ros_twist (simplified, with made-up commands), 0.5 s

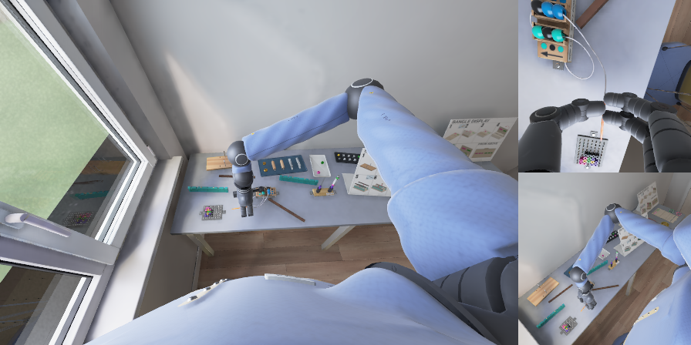R 522 22 59, 0 2 -100, -100 -9 0, 0, tips 0 -10 158, 15 8 160, -15 8 160. Camera 132 -10 844, 61 -5 -79, -9 -100 0

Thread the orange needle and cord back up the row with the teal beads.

twist: {linear: {x: -0.004, y: -0.039, z: 0.001}, angular: {x: 0.03, y: 0.02, z: -0.71}}
gripper: {position: 0.000}
thumb: {thumb_x: 0.000, thumb_y: 0.000, thumb_z: 0.000}
index: {index_x: 0.000, index_y: 0.000, index_z: 0.000}
middle: {middle_x: 0.000, middle_y: 0.000, middle_z: 0.000}
